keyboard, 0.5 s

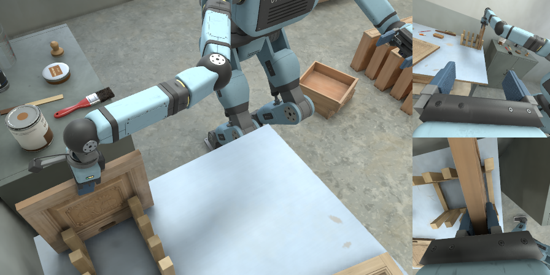R -307 750 441, -22 97 -13, -51 0 86, 21. L 566 653 847, -89 7 -45, -46 -11 88, 94. Camera 1018, 0 79 62, 100 0 0

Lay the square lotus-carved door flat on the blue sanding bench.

R> r21 w1 x21
